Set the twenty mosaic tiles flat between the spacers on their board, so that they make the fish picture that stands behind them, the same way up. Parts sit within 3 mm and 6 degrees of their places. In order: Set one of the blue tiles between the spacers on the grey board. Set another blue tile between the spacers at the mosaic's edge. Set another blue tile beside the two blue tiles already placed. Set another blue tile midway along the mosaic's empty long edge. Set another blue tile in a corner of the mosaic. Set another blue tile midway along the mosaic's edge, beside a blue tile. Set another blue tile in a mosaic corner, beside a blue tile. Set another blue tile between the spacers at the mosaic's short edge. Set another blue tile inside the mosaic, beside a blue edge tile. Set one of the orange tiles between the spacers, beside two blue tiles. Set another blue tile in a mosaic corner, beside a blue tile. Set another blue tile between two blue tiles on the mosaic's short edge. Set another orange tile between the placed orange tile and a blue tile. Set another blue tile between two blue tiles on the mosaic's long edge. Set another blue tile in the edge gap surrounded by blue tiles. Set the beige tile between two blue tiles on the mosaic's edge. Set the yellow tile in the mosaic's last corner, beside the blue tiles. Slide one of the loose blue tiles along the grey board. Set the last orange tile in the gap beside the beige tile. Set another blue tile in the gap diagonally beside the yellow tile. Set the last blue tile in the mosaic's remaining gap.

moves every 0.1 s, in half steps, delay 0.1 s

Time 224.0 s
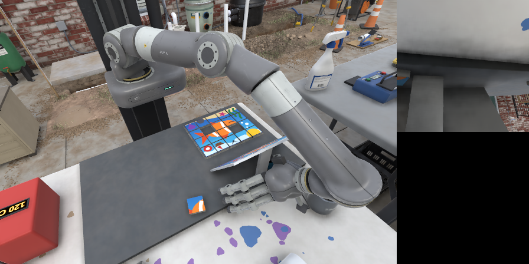C545 R531642339445565552426490433152t500380656i530619660m500618660r470619660e510555370

R496500481
R498500483
R498500489
R499500496
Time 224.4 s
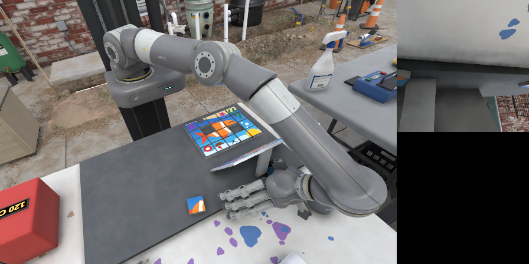C545 R530642334445565551426490433152t500380656i530619660m500618660r470619660e508559367

R498500501
R497498503
R499488504
R500474498
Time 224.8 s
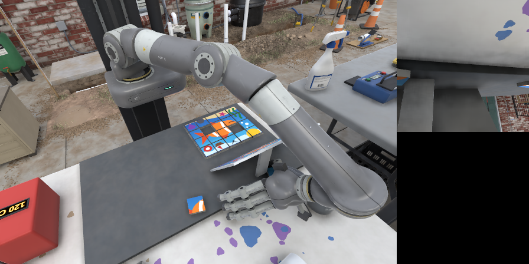C545 R530642334445565552426490433152t500380656i530619660m500618660r470619660e508559367

R499456485
R497448477
R498466483
hold
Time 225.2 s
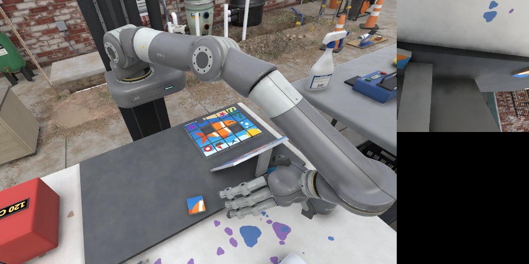C545 R530632331445566551426490433152t500380656i530619660m500618660r470619660e506555366

hold
hold
hold
R510498494495492495500
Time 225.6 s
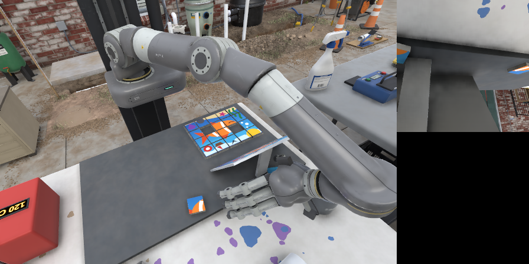C545 R530632331445565551426490433152t500380656i530619660m500618660r470619660e506556366

R524496487489484487500
R533490481484474480500
R537490476479466476500
R544490472478458472500
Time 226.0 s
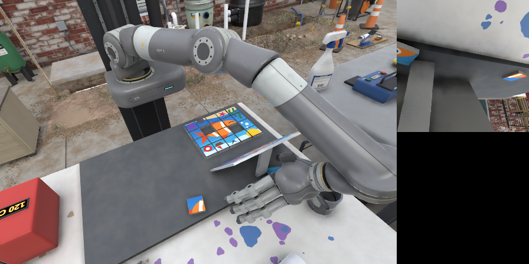C545 R534631328445573540434491426152t500380656i530619660m500618660r470619660e508550369

R546490470477452470500
R544492470478450470500
R541496475482448473500
R539502475486448474500
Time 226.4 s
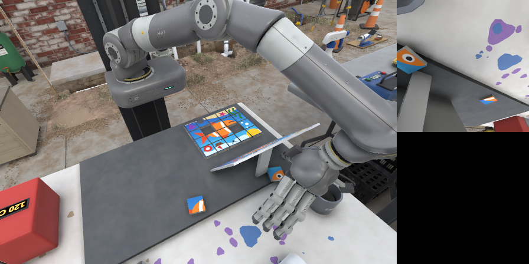C545 R545630320456590506466489407152t500380656i530619660m500618660r470619660e510529381

R541508475487448476500
R539512475489450477500
R539514476491450479500
R532514479493448480500
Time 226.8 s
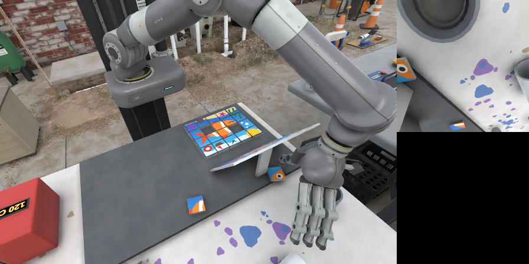C545 R553632315472595487497485401152t500380656i530619660m500618660r470619660e508522384

R522516485496450483500
R511518490501454488500
R503520497506458491500
R498518501509466496500
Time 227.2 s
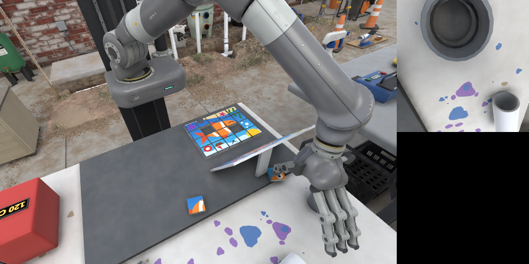C545 R559635311490597477532481407152t500380656i530619660m500618660r470619660e503516382

R495512505509474498500
R497506503504486499500
hold
hold
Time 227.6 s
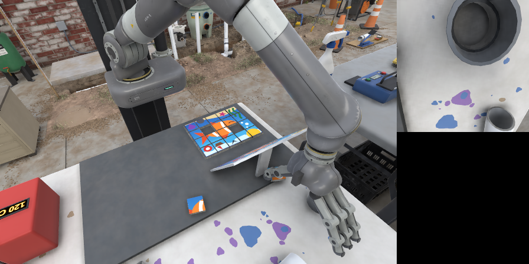C545 R559638312496598481550485415152t500380656i530619660m500618660r470619660e499515378

R496500501
R493502502
R496510501
R498518500
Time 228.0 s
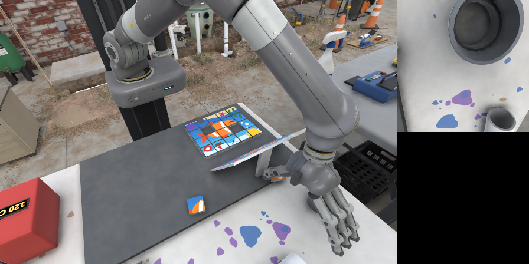C545 R558638312496598481550485415152t500380656i530619660m500618660r470619660e499514378

R498518500
R500508500
R504502501
R510502500
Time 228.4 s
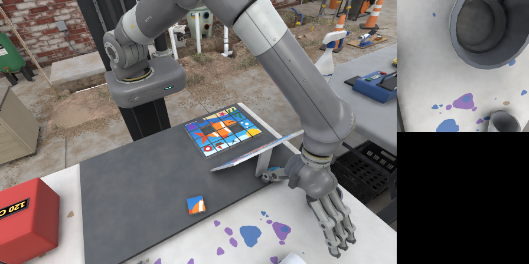C545 R558642312496598481550485415152t500380656i530619660m500618660r470619660e500516377

R510502500
R508500502
R510498502
R516500502
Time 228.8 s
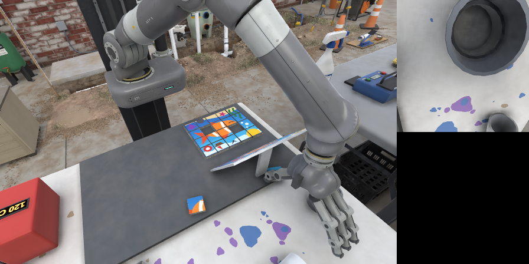C545 R560642312496598481550485415152t500380656i530619660m500618660r470619660e501517377

R516500502
R514500501
R510500500
R506500499
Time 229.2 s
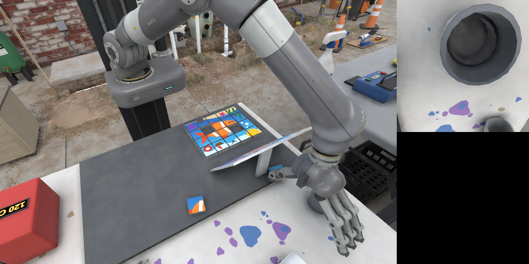C545 R564642313496598481550485415152t500380656i530619660m500618660r470619660e502520378

R499500498
R494498499
R497488497
R501474496
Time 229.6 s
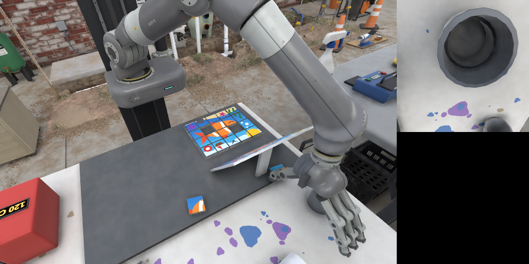C545 R564642312496598481550485415152t500380656i530619660m500618660r470619660e502519378

R509456488
R514448483
R512466486
R503490497
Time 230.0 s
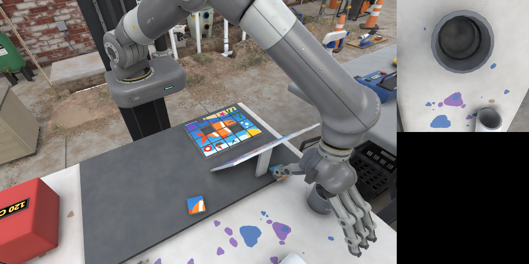C545 R565633310496598481550485415152t500380656i530619660m500618660r470619660e501517378

R500500500
hold
R499500504500502500500
R500506518502508500500
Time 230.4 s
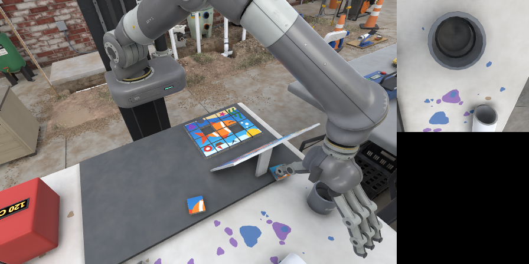C545 R566632310496598481549485414152t500380656i530619660m500618660r470619660e501517378

R504510536502516500500
R516518545502526500500
R526524547501530502500
R526526543500524502500
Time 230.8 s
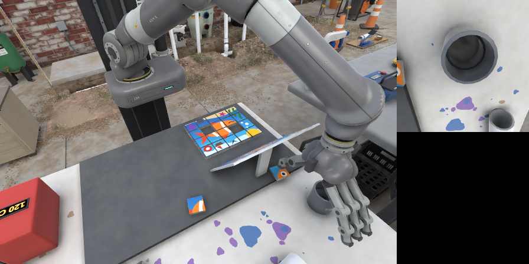C545 R568635318493598483536487408152t500380656i530619660m500618660r470619660e503518381

R522520536496516499500
R512508519
R505502505500502500500
R500500498
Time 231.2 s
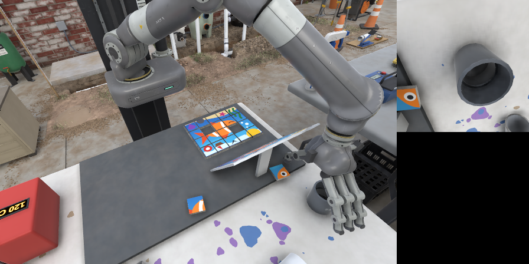C545 R572638324491598483526485405152t500380656i530619660m500618660r470619660e508521386

hold
hold
hold
R498510500
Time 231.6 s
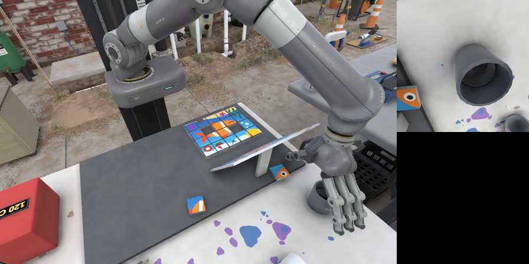C545 R572638324491598483526486404152t500380656i530619660m500618660r470619660e508521386

R498518500
R500518500
R500510500
R496504499
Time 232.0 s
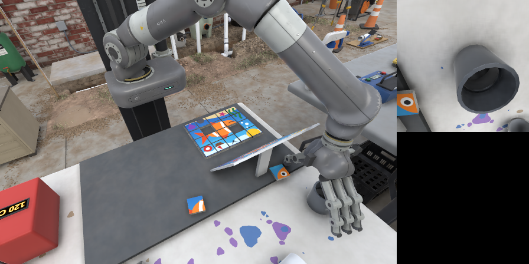C545 R572642324491598483526486404152t500380656i530619660m500618660r470619660e509523385

R491500496
R491498494
R493500494
R494500490
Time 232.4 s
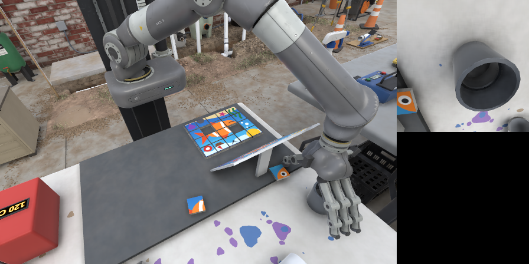C545 R570642323491598483526486404152t500380656i530619660m500618660r470619660e509522385

R493500486
R490500483
R490500483
R492500484
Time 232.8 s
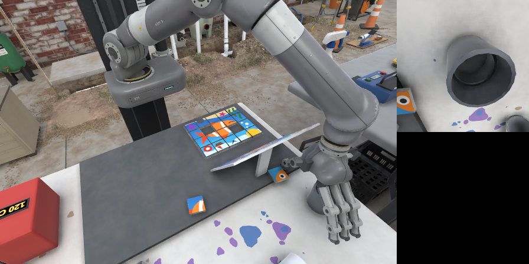C545 R569642320491598483526486404152t500380656i530619660m500618660r470619660e508523383

R493500486
R494500490
R498500493
R502500499
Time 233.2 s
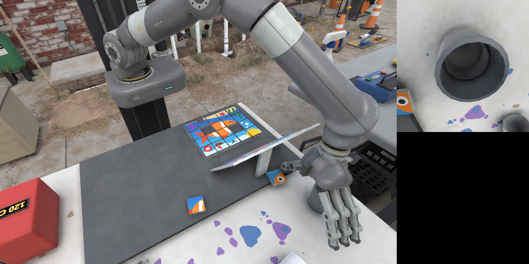C545 R567642317491598483526486404152t500380656i530619660m500618660r470619660e507523382

R506496501
R504486501
R503474497
R508458485
